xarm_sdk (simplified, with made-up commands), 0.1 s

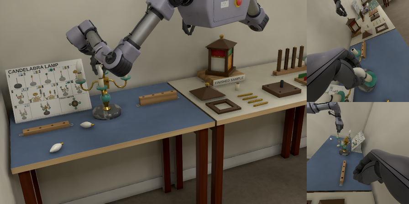R 395 -256 376, -21 25 -94, 66 75 5, 0, tips 15 41 124, 21 52 125, 5 49 125, -12 41 60, -27 39 55. L 426 350 291, 0 1 -100, -13 99 1, 26, tips 15 -25 124, 22 -66 125, 5 -66 125, -11 -40 64, -27 -38 58. Base. Camera -1017 1212 831, 71 -58 -40, -65 -76 -5
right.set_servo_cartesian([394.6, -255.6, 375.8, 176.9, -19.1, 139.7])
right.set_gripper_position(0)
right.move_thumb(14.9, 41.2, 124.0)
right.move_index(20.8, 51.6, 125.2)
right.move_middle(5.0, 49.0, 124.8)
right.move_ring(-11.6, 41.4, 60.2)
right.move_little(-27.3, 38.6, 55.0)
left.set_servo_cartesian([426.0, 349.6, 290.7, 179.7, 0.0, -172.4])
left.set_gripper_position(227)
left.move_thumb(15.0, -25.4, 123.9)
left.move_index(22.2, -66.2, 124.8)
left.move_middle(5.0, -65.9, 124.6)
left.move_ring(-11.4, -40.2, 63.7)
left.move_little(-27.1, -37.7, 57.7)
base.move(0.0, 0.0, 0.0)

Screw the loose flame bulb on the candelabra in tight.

right.set_servo_cartesian([394.7, -255.8, 375.9, 177.0, -19.0, 139.7])
right.move_thumb(15.8, 45.1, 122.9)
right.move_index(20.8, 49.3, 124.5)
right.move_middle(5.0, 48.7, 123.9)
right.move_ring(-11.5, 41.4, 60.3)
right.move_little(-27.3, 38.6, 55.1)
left.set_servo_cartesian([423.8, 346.2, 290.7, 179.7, 0.0, -170.5])
left.set_gripper_position(89)
left.move_thumb(16.6, -42.8, 119.1)
left.move_index(21.2, -58.7, 123.1)
left.move_middle(5.0, -57.9, 122.0)
left.move_ring(-11.4, -40.2, 60.8)
left.move_little(-27.1, -37.7, 56.1)
